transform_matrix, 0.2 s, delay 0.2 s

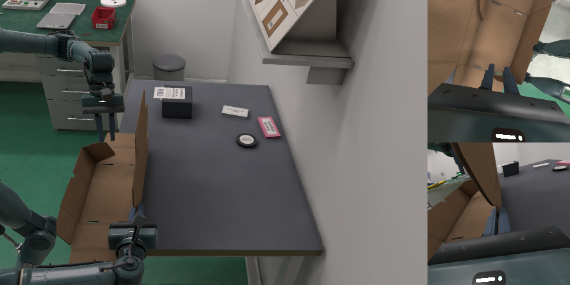R 531 -88 869, -2 99 -15, 100 2 0, 5. L 429 108 949, 6 -40 -92, -99 -11 -2, 20. Base. Camera 637 -713 1605, 9 77 -63, 100 -6 8
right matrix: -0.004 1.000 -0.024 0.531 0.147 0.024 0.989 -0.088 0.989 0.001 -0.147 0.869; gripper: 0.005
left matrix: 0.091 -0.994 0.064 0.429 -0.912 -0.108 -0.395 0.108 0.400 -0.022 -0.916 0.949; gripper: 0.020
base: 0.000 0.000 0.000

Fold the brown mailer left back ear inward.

right matrix: -0.001 1.000 -0.017 0.531 0.158 0.017 0.987 -0.087 0.987 -0.002 -0.158 0.860
left matrix: 0.145 -0.974 0.176 0.476 -0.646 -0.228 -0.728 0.209 0.749 -0.008 -0.662 0.924; gripper: 0.013
